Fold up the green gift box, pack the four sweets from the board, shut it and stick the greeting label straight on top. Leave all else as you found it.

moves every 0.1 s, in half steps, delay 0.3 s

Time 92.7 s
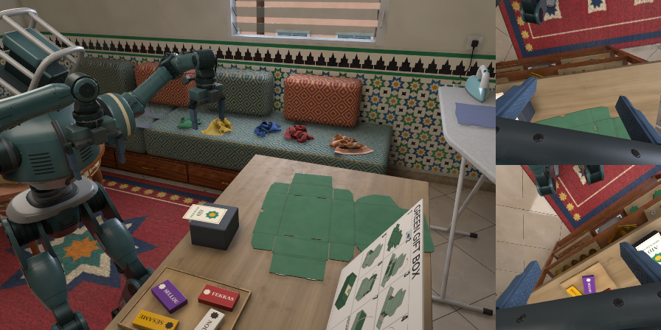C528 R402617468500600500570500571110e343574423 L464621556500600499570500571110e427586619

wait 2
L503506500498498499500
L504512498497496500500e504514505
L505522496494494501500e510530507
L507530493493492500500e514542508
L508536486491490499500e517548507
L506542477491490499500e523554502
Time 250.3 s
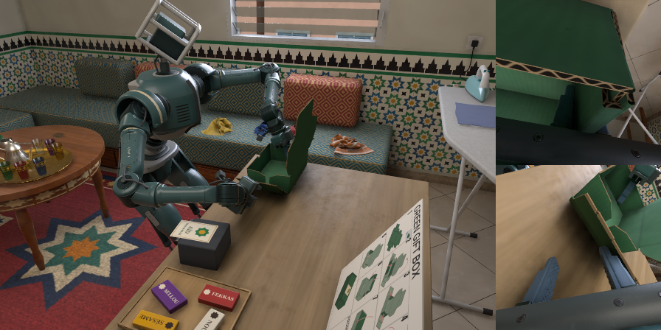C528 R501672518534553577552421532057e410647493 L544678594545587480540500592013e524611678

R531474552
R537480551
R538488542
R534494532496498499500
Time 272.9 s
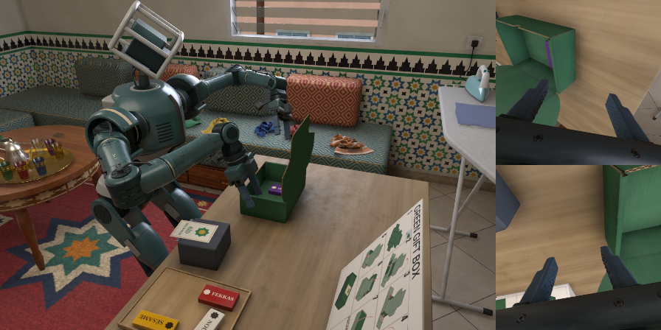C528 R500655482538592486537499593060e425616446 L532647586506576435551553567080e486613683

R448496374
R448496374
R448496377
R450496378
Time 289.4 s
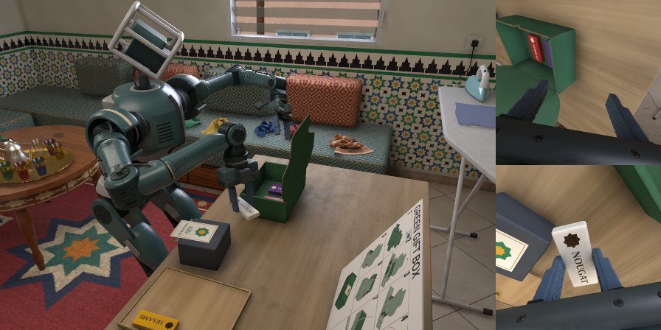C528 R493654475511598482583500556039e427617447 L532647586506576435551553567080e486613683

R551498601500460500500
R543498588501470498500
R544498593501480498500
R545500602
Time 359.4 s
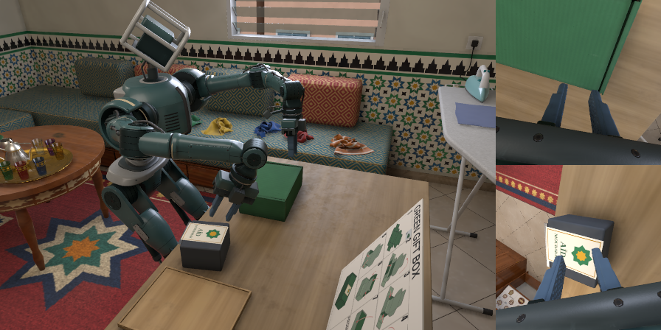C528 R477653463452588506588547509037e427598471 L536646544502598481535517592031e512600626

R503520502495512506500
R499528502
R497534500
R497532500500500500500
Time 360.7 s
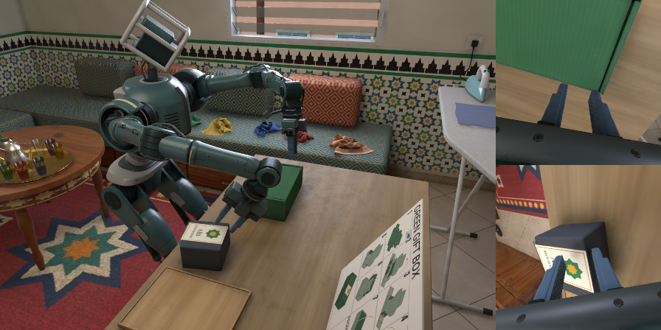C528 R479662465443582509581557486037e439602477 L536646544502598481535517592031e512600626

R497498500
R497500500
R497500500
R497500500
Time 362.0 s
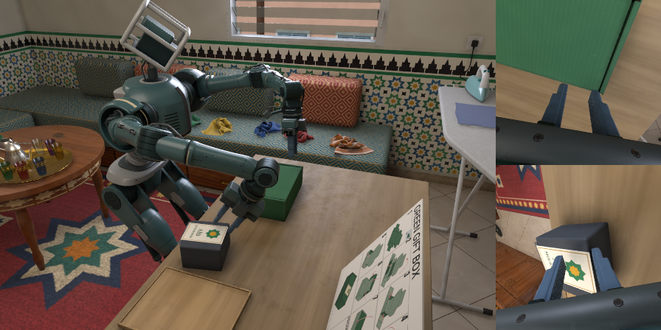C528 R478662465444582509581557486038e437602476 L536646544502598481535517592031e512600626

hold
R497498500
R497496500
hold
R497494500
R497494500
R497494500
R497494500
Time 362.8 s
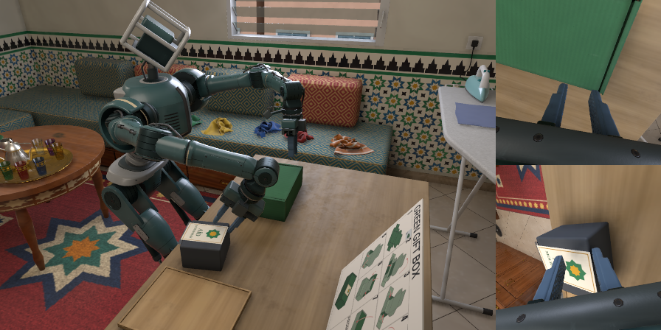C528 R478662465444582509581557486038e437602476 L536646544502598481535517592031e512600626

hold
R497498500
R500498500
hold
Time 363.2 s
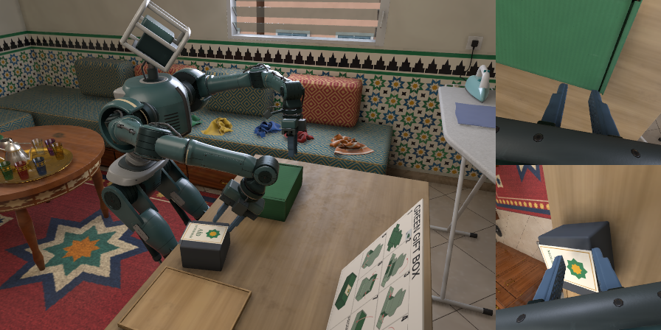C528 R478661465444582509581557486038e436601476 L536646544502598481535517592031e512600626

hold
hold
R497498500
R497496500
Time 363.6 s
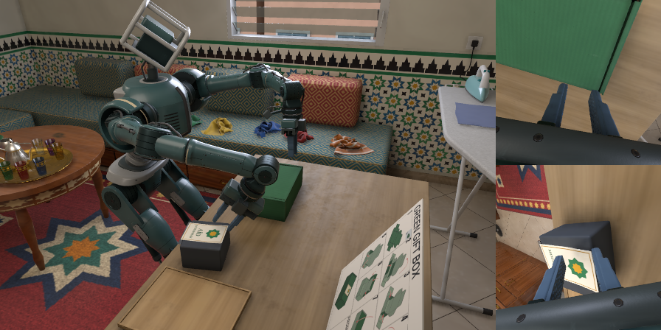C528 R478660465444582509581557486037e437601476 L536646544502598481535517592031e512600626

R494494501
R493492503
R492492501
R489494502
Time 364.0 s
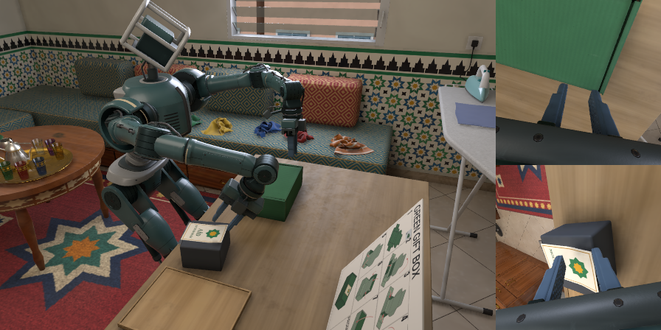C528 R477660465444582509581557486038e436601476 L536646544502598481535517592031e512600626

R488496503
R486498502
R486500502
R486502502
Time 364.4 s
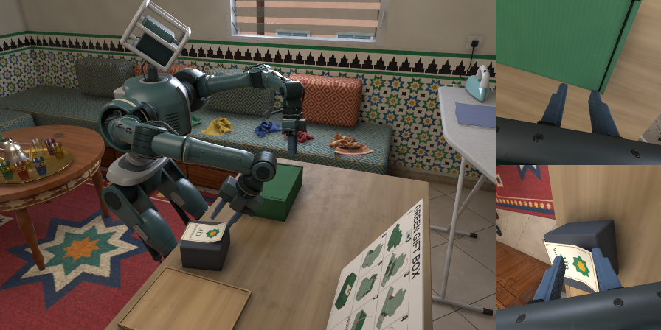C528 R476658465444583509581556486038e435600475 L536646544502598481535517592031e512600626

R486504502
hold
hold
hold
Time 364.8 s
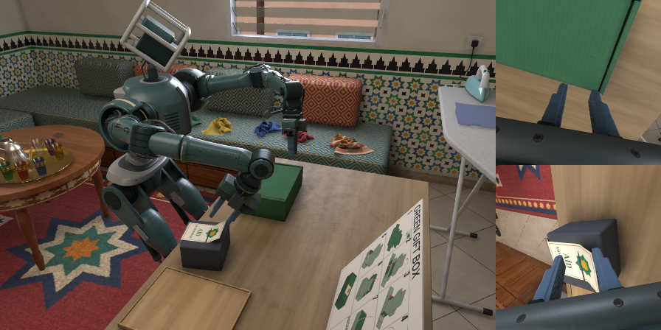C528 R476657466445583509582556486038e433599474 L536646544502598481535517592031e512600626

R494502501
R497498500
R498494499
R498492499
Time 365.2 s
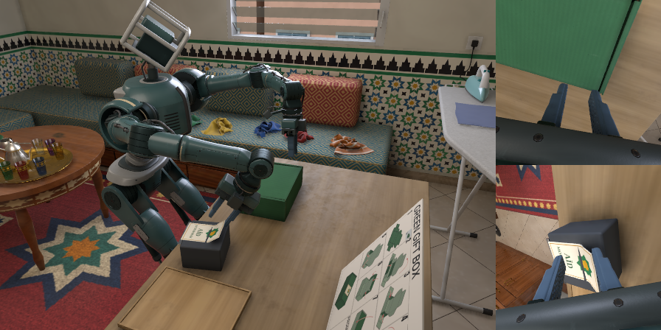C528 R475657466445583509582556487038e433599474 L536646544502598481535517592031e512600626

R500492500
hold
hold
hold
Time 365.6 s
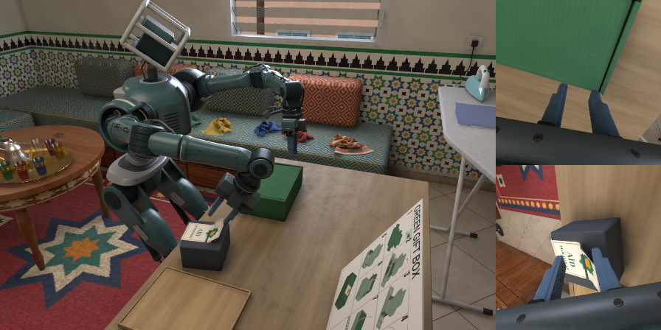C528 R475656465444582509581557486037e433599474 L535646543502598481535517592031e512600626

R506506495500502503492
R513510489500504503484
R510510483501504506500
R501506478501504506500e521504512
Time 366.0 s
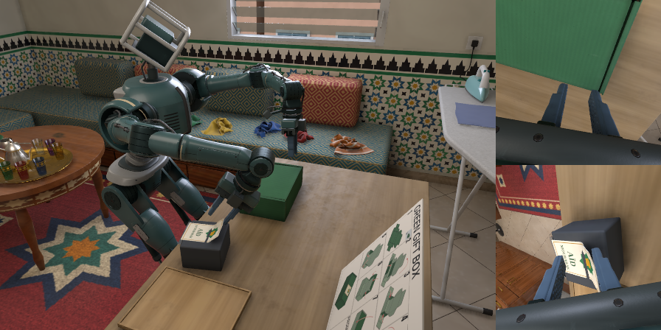C528 R475655465443582510581557486037e433598474 L536646544502598481535517592031e512600626

R498504476501502506500e517498514
R495502476e513494509
R491506481
R489510487
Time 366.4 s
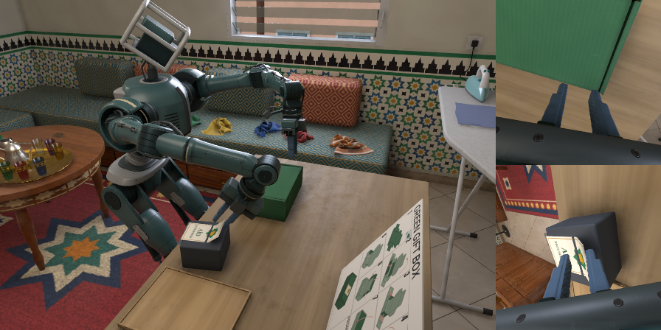C528 R476657462441580512578561484021e438600477 L536646544502598481535517592031e512600626

hold
R498504499
hold
R500500500499500502478
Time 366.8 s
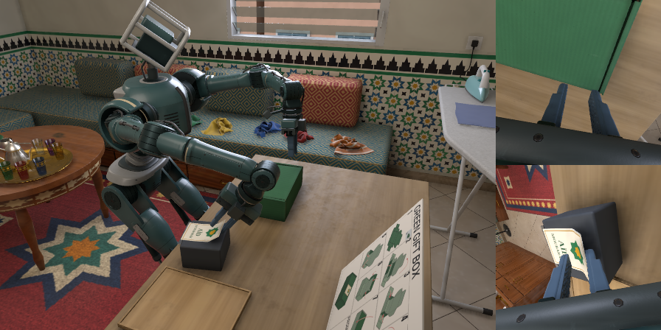C528 R475658458440579512578561485021e439600477 L536646544502598481535517592031e512600626

R500500500
hold
hold
hold
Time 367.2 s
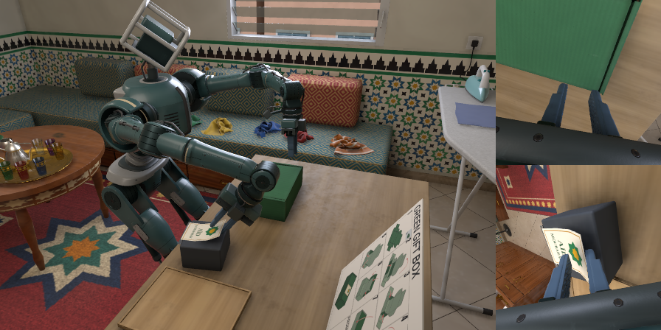C528 R475659458440579512577562484016e439600477 L536646544502598481535517592031e512600626

hold
hold
hold
R497488500501500498500
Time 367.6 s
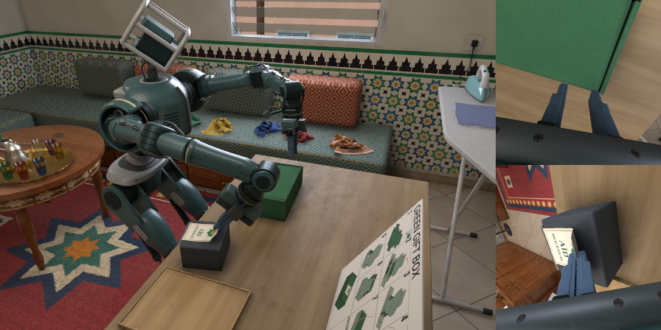C528 R475659458439579512577562484000e439600477 L536646544502598481535517592031e512600626

R496476502501500496500
R494470501
R493470500498500496500
R489468502499500494500
R482464504499500494500
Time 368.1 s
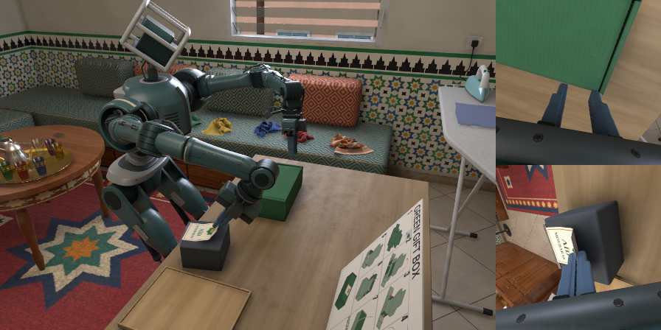C528 R474656458441580512578561484000e437599477 L536646544502598481535517592031e512600626

R476462505499500494500
R475462504499500494500e457468491
R473460503499500492500e454466492
R472460505499500492500e454470492
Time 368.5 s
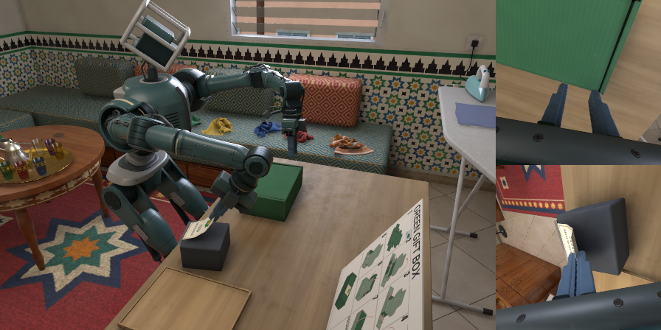C528 R472650459443582511580558484000e432594475 L536646544502598481535517592031e512600626

R469462505499500492500e453476491
R469468505499500494500e453480493
R466480503e456488493
R466494503e461496492
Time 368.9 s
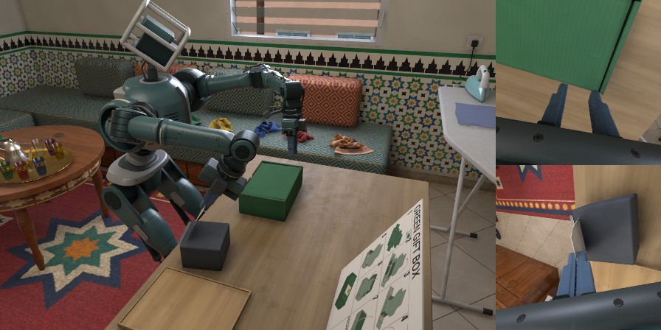C528 R466641460448585510583553483000e422588473 L536646544502598481535517592031e512600626

R476500502500500500500
R492500501
hold
hold
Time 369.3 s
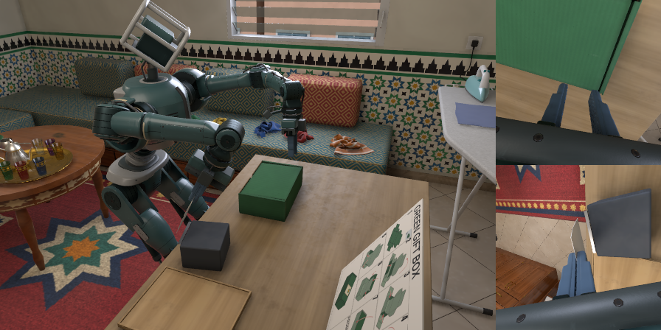C528 R459637461451586510585550483000e413585471 L536646544502598481535517592031e512600626

R501522498500500503500
R501546498501500506500
R502558497503500507500
R504556498503500507500
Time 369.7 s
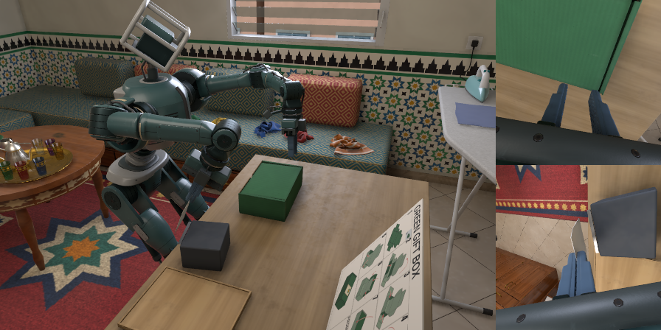C528 R458637461451587510585550483000e412585471 L536646544502598481535517592031e512600626

R511546498501500508500
R517536497501500508500
R520528497503500507500
R518526496501500506500
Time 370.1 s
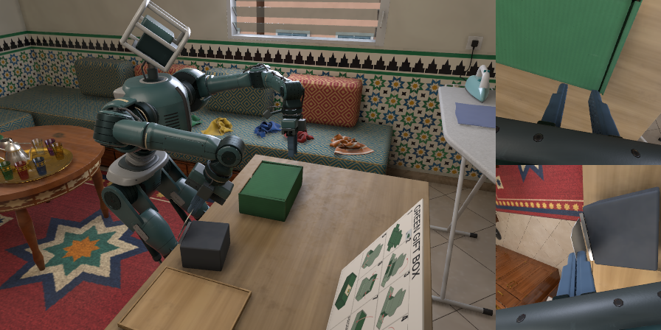C528 R459647460447584511582554484000e415589470 L536646544502598481535517592031e512600626

R517524497501500506500
R516522499501500506500
R514520498
R512518497500500503526
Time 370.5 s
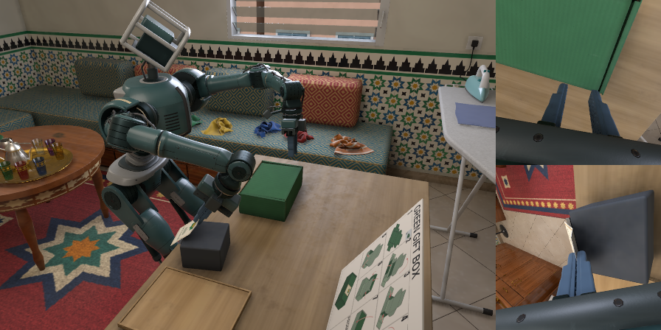C528 R462654460442581512579559484000e423593471 L536646544502598481535517592031e512600626

hold
R503504500
hold
hold
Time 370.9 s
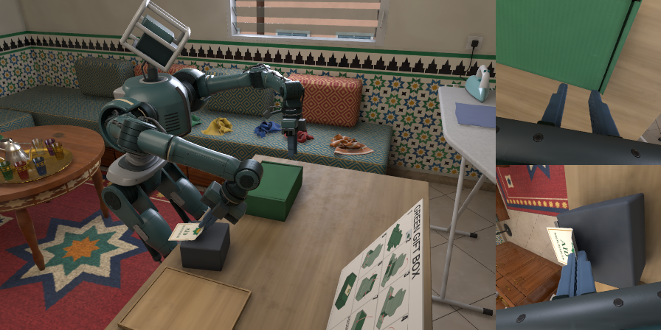C528 R465658459440579512578561485001e428596473 L536646544502598481535517592031e512600626

hold
hold
R510498497
R521498495
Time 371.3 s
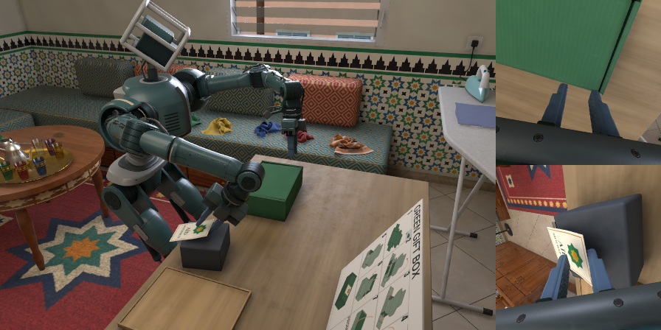C528 R466659459439579512577562485026e429596473 L536646544502598481535517592031e512600626

R527498497
R525498496
R522490496498500496500e519494514
R520480497497500493500
